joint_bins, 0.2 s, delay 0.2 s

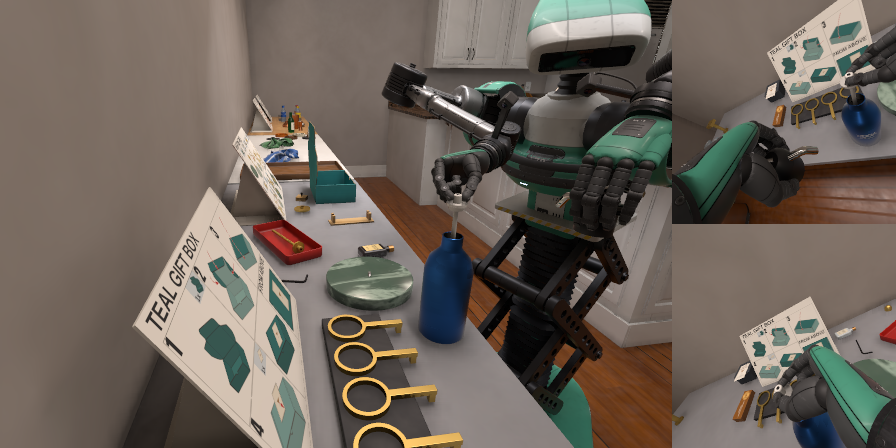R joints 117 17 -108 119 -152 81 3, 515 106 1072, 59 70 -39, 76 -65 -1, 2, tips 15 35 124, 16 58 125, 6 45 63, -10 43 56, -22 42 51. L joints -28 97 59 131 81 -79 51, 434 280 1079, 0 1 -100, -100 -5 0, 39, tips 15 -20 124, 21 -73 125, 3 -74 125, -12 -68 122, -28 -69 109. Torso joints 233. Base. Camera 996 523 1256, -47 -80 -37, -86 50 1

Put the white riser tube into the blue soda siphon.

125 127 125 127 124 128 130 0 128 128 128 128 128 128 128 128 128 128 128 128 128 128 128 128 128 128 128 128 128 128 64 128 128 128 128 128 128 128 128 128 128 128 128 128 128 128 128 128 128 128
